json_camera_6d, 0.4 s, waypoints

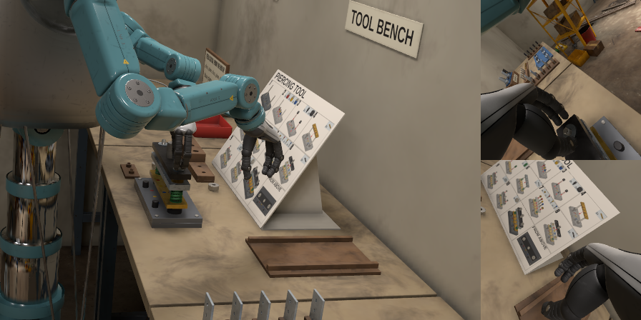R 39 27 1651, -12 94 30, 74 -11 66, 44, tips 15 18 125, 24 77 125, 7 77 125. L -145 1 1724, -12 95 30, -29 -33 90, 29, tips 15 -26 124, 24 -70 125, 7 -70 125. Base. Camera 1520, 12 -94 -31
{"right": {"position": [0.039, 0.027, 1.651], "rotation": [-0.656, -0.307, 0.689, 0.745, -0.115, 0.657], "gripper": 0.044, "thumb": [0.015, 0.018, 0.125], "index": [0.024, 0.077, 0.125], "middle": [0.007, 0.077, 0.125]}, "left": {"position": [-0.145, 0.001, 1.724], "rotation": [-0.951, -0.020, -0.309, -0.286, -0.325, 0.901], "gripper": 0.029, "thumb": [0.015, -0.026, 0.124], "index": [0.024, -0.070, 0.125], "middle": [0.007, -0.070, 0.125]}, "base": [0.000, 0.000, 0.000]}

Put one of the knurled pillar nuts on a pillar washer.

{"right": {"position": [0.029, 0.025, 1.682], "rotation": [-0.655, -0.306, 0.691, 0.746, -0.114, 0.656], "gripper": 0.042, "thumb": [0.015, 0.019, 0.125], "index": [0.024, 0.075, 0.125], "middle": [0.006, 0.077, 0.125]}, "left": {"position": [-0.141, -0.040, 1.734], "rotation": [-0.950, -0.025, -0.310, -0.286, -0.327, 0.901], "gripper": 0.042, "thumb": [0.015, -0.018, 0.124], "index": [0.024, -0.076, 0.125], "middle": [0.007, -0.074, 0.125]}, "base": [0.000, 0.000, 0.000]}
